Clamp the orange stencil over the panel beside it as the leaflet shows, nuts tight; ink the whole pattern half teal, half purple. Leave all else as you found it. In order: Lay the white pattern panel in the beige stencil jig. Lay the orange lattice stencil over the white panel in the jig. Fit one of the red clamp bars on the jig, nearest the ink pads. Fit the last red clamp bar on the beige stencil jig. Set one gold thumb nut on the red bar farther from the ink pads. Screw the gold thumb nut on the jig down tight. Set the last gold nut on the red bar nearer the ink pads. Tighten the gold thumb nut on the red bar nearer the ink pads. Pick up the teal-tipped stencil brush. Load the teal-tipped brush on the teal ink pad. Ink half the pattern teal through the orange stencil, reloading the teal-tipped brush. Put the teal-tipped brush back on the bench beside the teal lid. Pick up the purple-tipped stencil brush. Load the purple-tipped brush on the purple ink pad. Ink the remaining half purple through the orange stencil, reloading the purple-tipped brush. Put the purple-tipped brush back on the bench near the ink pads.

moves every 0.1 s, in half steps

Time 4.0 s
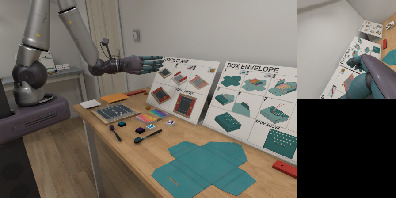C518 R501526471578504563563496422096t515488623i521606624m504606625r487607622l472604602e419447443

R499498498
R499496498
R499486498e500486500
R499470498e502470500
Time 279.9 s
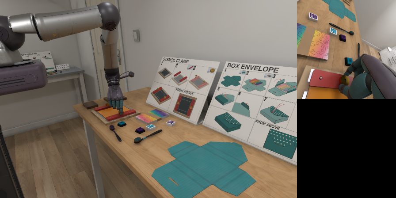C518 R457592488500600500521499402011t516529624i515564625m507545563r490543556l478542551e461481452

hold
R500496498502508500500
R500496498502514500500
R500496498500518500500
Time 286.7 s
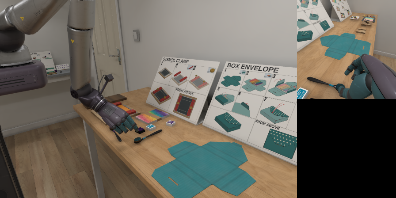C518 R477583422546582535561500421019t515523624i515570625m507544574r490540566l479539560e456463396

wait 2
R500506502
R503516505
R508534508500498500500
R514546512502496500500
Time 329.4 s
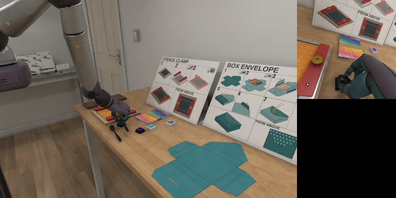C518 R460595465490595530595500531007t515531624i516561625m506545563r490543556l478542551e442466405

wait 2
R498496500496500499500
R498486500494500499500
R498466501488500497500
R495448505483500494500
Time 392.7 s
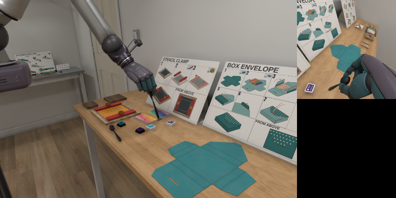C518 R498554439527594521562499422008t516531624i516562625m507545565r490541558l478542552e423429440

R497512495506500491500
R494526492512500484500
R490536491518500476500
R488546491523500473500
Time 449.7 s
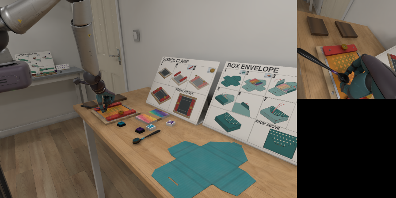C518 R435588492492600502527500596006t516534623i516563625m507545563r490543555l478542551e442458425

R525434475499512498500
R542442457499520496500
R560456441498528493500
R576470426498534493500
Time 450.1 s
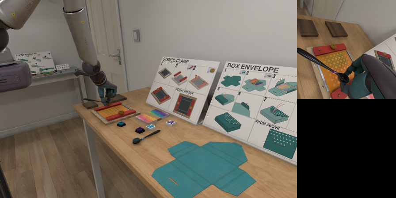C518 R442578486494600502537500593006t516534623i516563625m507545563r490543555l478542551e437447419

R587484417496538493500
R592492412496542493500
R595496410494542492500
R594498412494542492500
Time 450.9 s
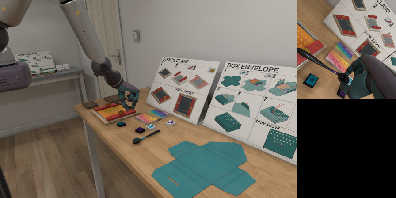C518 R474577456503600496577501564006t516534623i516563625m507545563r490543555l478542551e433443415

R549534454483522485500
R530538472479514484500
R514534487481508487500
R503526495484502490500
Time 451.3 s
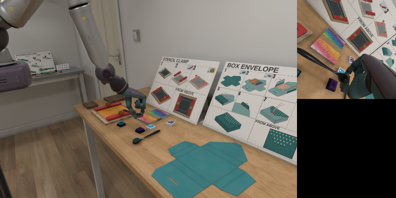C518 R482583449510598485583500555006t516534623i516563625m507545563r490543555l478542551e437446429

hold
hold
R498500500499500498500
R498500500
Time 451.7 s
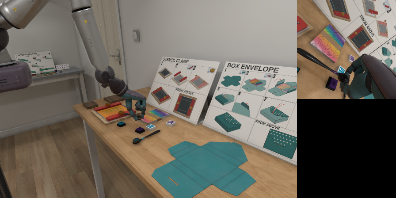C518 R482585449512597481583500555006t516534623i516563625m507545563r490543555l478542551e437448434

hold
hold
R499506498498500500500
R499516496497500497500
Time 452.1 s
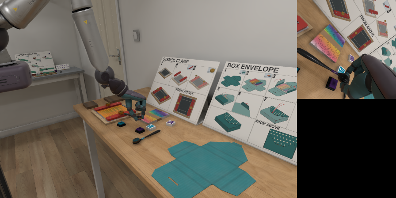C518 R482585449513597481583500555006t516534623i516563625m507545563r490543555l478542551e438448434

R501530494493500494500
R503538495489500493500
R504540493489500493500
R501534494
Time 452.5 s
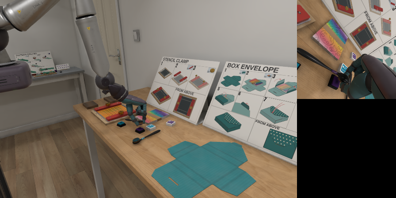C518 R483592448516596476583500555006t516534623i516563625m507545563r490543555l478542551e440454440

R499524496497500497500
R499514498
hold
hold
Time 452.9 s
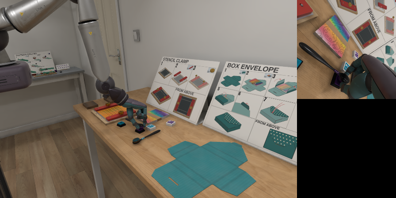C518 R483595447517595474583500555006t516534623i516563625m507545563r490543555l478542551e441457442

R498496500
R498492500
R498490500
R498494500
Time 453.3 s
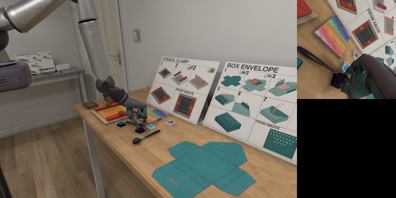C518 R483594447517595474583500555006t516534623i516563625m507545563r490543555l478542551e441457442

R498502500
R498508500
R499508498
hold
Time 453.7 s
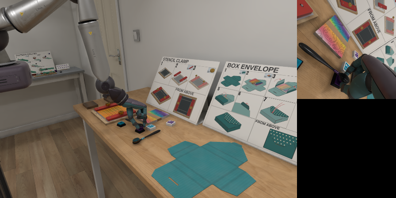C518 R483595447517595474583500555006t516534623i516563625m507545563r490543555l478542551e441457442

R498502500
hold
hold
hold
hold
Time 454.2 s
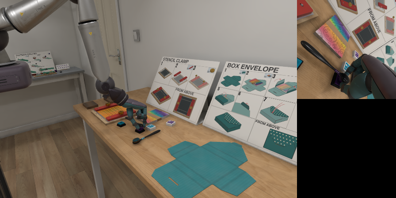C518 R483595447517595474583500555006t516534623i516563625m507545563r490543555l478542551e441457442

R499492498502500500500
R499482498505500503500
R500464498511500507500
R500446498516498510500
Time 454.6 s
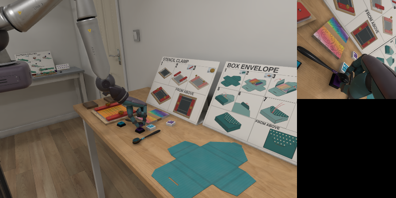C518 R483591447515596478583500555006t516534623i516563625m507545563r490543555l478542551e441455438

R496432507519496513500
R490432524521490516500
R479444552519482515500
R468458577516472512500
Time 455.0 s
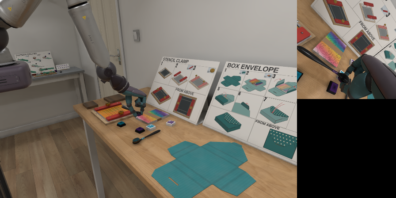C518 R481581453507599490579500561006t516534623i516563625m507545563r490543555l478542551e436446424

R458476601512466511500
R453488614510462511500
R450496624510460511500
R450498624510458511500
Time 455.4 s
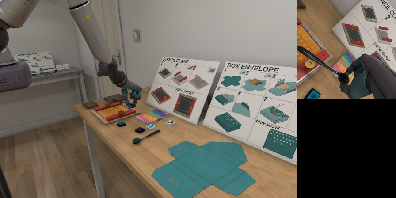C518 R473579473502600497563501578006t516534623i516563625m507545563r490543555l478542551e436446421

R450498624508458510500
R449504621508458510500
R452516618508460510500t501512497i502488497
R456530609506464510500
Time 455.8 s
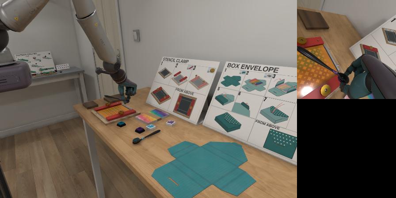C518 R464581495496600501542501591006t516534623i516563625m507545563r490543555l478542551e440454421

R465546590506470508500
R470556571505476505500
R478556546503484505500
R487546528
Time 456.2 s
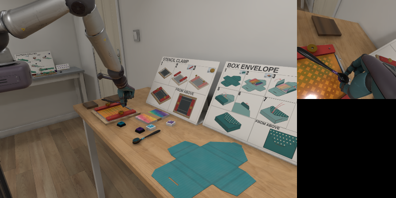C518 R459590507492600502529501596006t516534624i516564625m507545563r490543555l478542551e446469423

R493530513
R497516503
R498506500
hold
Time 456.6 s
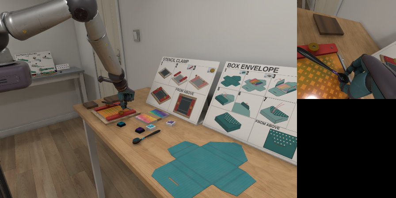C518 R459593508492600502528501596006t516534624i516564625m507545563r490543555l478542551e447473424

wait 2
R499500498
R497500495
hold
R497500497
R499500498
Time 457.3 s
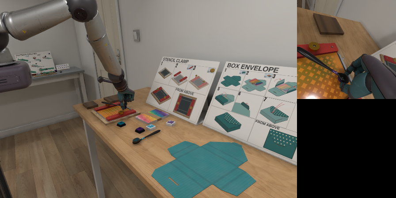C518 R459593507492600502528500596006t516534624i516564625m507545563r490543555l478542551e447474424

hold
R498502500
hold
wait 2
R499500498
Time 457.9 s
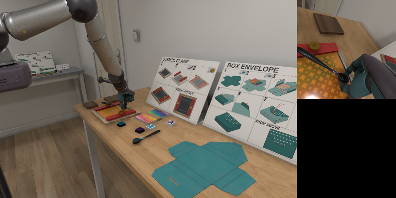C518 R459594507492600502528500596006t516534624i516564625m507545563r490543555l478542551e447474424

hold
R499502498
hold
hold
R500500500
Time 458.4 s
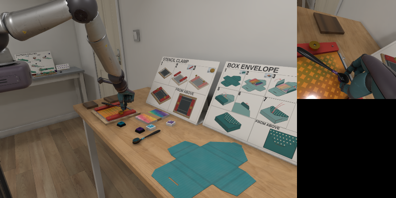C518 R459594507492600502528500596006t516534624i516564625m507545563r490543555l478542551e447474424

hold
R498502500
hold
hold
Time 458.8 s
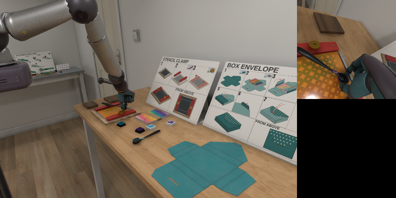C518 R459595507492600502528500596006t516534624i516564625m507545563r490543555l478542551e447475424

R498500500
hold
R498502500
hold
Rt502512496i501488496
R498500500
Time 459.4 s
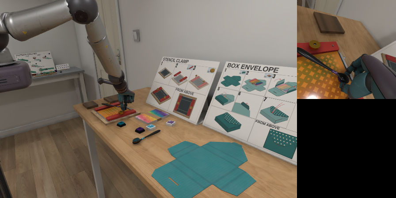C518 R459595507492600502528500596006t516534624i516563625m507545563r490543555l478542551e447475424

R498498500
hold
Rt500512496i502487496
hold
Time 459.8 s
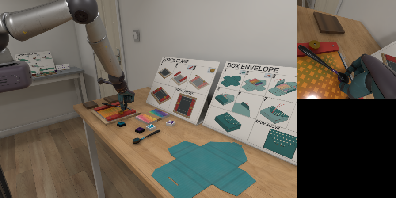C518 R459595507492600502528500596006t516534624i516563625m507545563r490543555l478542551e447475424

hold
hold
R491500494502498500500
R481502487
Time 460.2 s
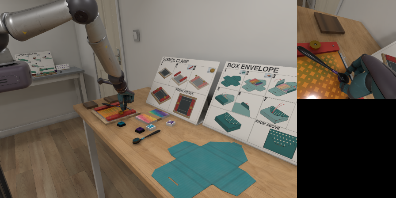C518 R458595507492600502528500596006t516534624i516563625m507545563r490543555l478542551e447475424

R458502471
R438500458
R422500449
R417502446
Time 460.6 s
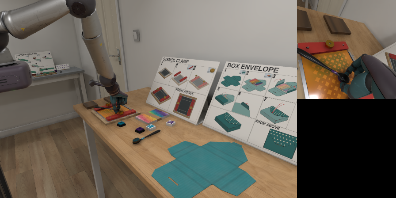C518 R448595500492600503527500596005t515534624i516564625m507545563r490543555l478542551e446470424

R415502444
R419500445
R440494458500502500500
R477488478500506500500
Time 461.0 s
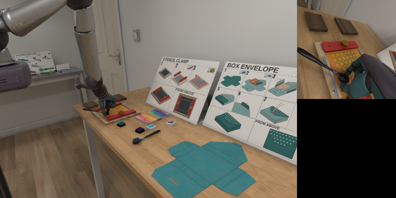C518 R436595492492600503528499596005t515534623i516564625m507545563r490543555l478542551e445465426

R526486502500510500500
R567486521500516502500
R593490534500520502500
R602494538500520500500
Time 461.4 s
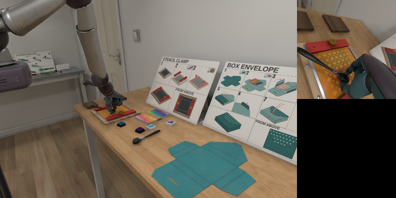C518 R447593495491600504537500593005t515534623i516564625m507545563r490543555l478542551e444463426

R599500539500518500500
R592506536500516500500
R564512524500512500500
R532514510
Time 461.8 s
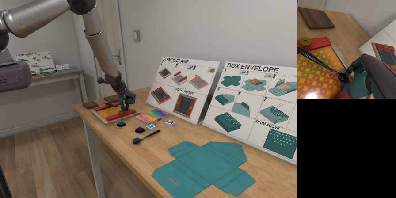C518 R462594501491600504545500589005t515534623i516564625m507545563r490543555l478542551e446468427

R501510496
R483504485
R460502471
R438502458
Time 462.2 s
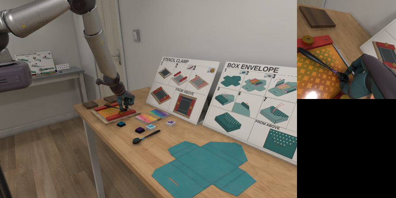C518 R458595499492600505546500589005t516535623i515565625m507545563r490543555l478542551e446468428

R422502447
R414502441
R412502441
R413502443
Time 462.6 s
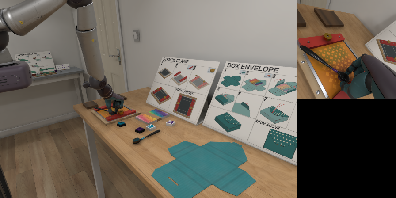C518 R445595489493600505546499589004t516537623i515566626m507545563r490543555l478542551e444463428

R437494462
R469488484
R516486518500496500500
R550486546500492500500
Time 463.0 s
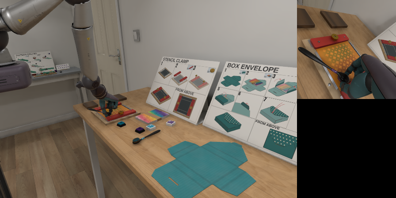C518 R441594488492600505545500589005t516535623i516564625m507545563r490543555l478542551e444461428

R575490562500490500500
R582494568500490500500
R582502568500490500500
R577506563500492500500
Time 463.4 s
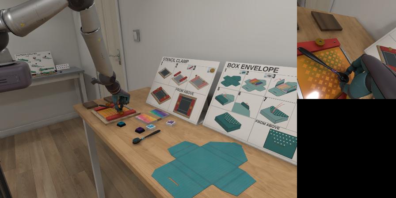C518 R455593500491600504539500592005t516535623i516564625m507545563r490543555l478542551e445465427

R553512542
R528512521500496498500
R500510502
R482504489
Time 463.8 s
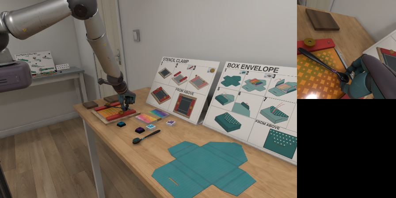C518 R460595504492600503537500593005t516535623i516564625m507545563r490543555l478542551e447472426

R457502473
R436502459
R421502447
R411502443
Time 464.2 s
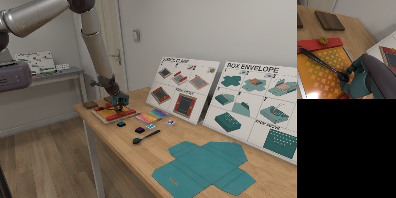C518 R450595497493600504537499593004t516536623i515566625m507545563r490543555l478542551e445467427

R407502442
R411502445
R437496464500498502500
R468490486500496502500
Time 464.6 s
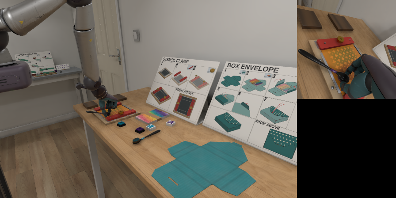C518 R437595489492600504537499593005t516535623i515565625m507545563r490543555l478542551e444463428

R515486522500492500500
R549486551500486500500
R571490569500484500500
R578494573500484502500
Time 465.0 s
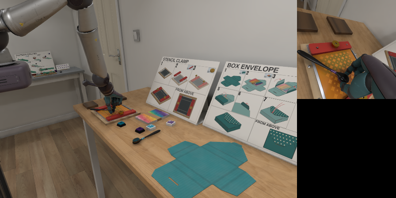C518 R445593498492600503529500596005t516535623i516564625m507545563r490543555l478542551e445464426

R578500573500484500500
R574506566500486500500
R552510546500490498500
R525512525
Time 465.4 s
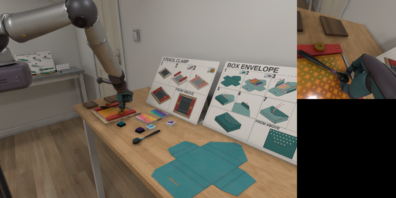C518 R457595508491600502522500598005t516535623i516564625m507545563r490543555l478542551e447478420

R499508504
R480504489
R457502473
R436502459
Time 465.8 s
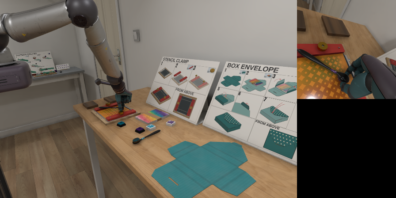C518 R454595507492600503521499598005t516535623i515565625m507545563r490543555l478542551e447478421

R420502449
R413502443
R409502442e491458520
R415502444e492468515
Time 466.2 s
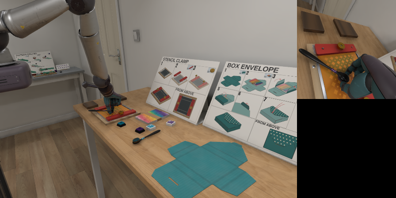C518 R440595497492600503522499598004t516536623i515565625m507545563r490543555l478542551e446468425

R440502460e495482511
R467502477e498492508
Re500500506
hold
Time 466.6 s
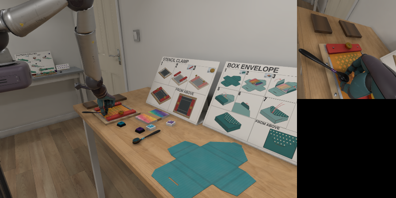C518 R434595494492600503521499598004t516536623i515565625m507545563r490543555l478542551e445465426

hold
R498494500t501508498i502487497
R501488502t500505499i501490498
R528484519t500503499i501493498
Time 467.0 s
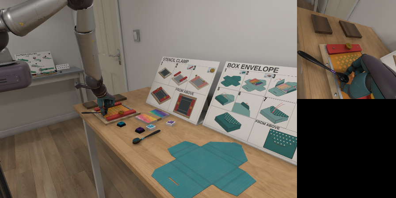C518 R434594494492600502521500598006t515534624i515564625m507545563r490543555l478542551e445465426

R558486539t500503499m500499501r500499501l501499501
R581490553t500503500i500496499m500499503r500499503l501499502
R591494558t500502500m500499504r500499504l501499503
R589500557i500498500m500500504r500499504l501499503
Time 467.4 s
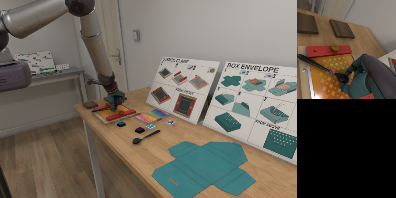C518 R448593503491600502521500598006t515533624i515564625m507544566r490542559l479541553e446469423

R582506552t500502499m500500503l500499503
R557512537m499500503r500499502
R530514520t501501500m499500503r500499502l500499502
R508510508500500494500i500498500r500499502
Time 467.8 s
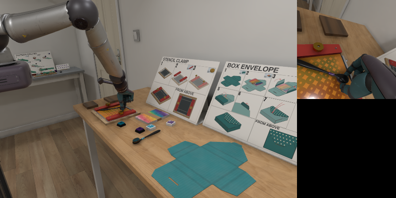C518 R457595509491600502521500598007t515532624i515564625m506544570r490541562l478539556e448480420

R498504501499500489500m500500502
R492504500495500480500r500500501l501500501
R489502501494500474500t500503499i500498499r500500501
R491502502495500472500m500500501
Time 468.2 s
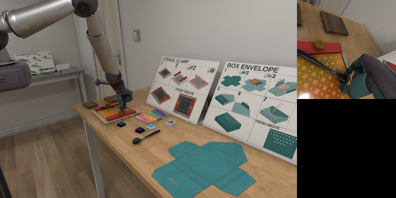C518 R457595509503600499521500598007t514532624i515564625m506544571r490541563l479539557e446469435

R496500501496500476500
R499500498498500485500t501501500i500499500m500500501r500500501l500500501
R500500498t501497500i500503500m500500502r500500502l500500502
R500500498501500496500t500494500i500505500m500500502r500500502
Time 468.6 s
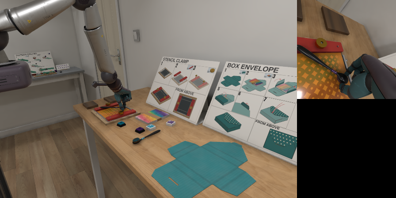C518 R457595510511599498521500598009t516531624i515565625m506543573r490541565l479539559e441462450

Rt500494500m500500502r500500502
Rt499494500
R497500497500500500500t499494500
R497500497502500509500
